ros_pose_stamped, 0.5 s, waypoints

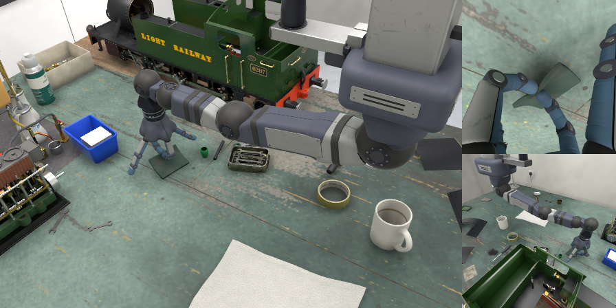R 599 10 30, 0 0 -100, -96 28 1, 2, tips 0 -14 133, 109 0 134, 0 5 133, -109 0 133. Base. Camera -115 640 849, 45 -60 -67, -83 -55 -6
pose: {position: {x: 0.5992, y: 0.0103, z: 0.0295}, orientation: {x: 0.599, y: -0.801, z: -0.003, w: 0.000}}
gripper: {position: 0.0023}
thumb: {thumb_x: 0.0000, thumb_y: -0.0136, thumb_z: 0.1328}
index: {index_x: 0.1088, index_y: 0.0000, index_z: 0.1343}
middle: {middle_x: 0.0000, middle_y: 0.0047, middle_z: 0.1327}
ring: {ring_x: -0.1095, ring_y: 0.0000, ring_z: 0.1334}
base: {forward: 0.0000, left: 0.0000, turn_left: 0.000}

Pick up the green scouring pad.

pose: {position: {x: 0.5994, y: 0.0103, z: 0.0710}, orientation: {x: 0.599, y: -0.801, z: -0.003, w: 0.000}}
gripper: {position: 0.0000}
thumb: {thumb_x: 0.0000, thumb_y: -0.0120, thumb_z: 0.1312}
index: {index_x: 0.1130, index_y: 0.0000, index_z: 0.1313}
middle: {middle_x: 0.0000, middle_y: 0.0036, middle_z: 0.1323}
ring: {ring_x: -0.1107, ring_y: 0.0000, ring_z: 0.1320}
base: {forward: 0.0000, left: 0.0001, turn_left: 0.000}
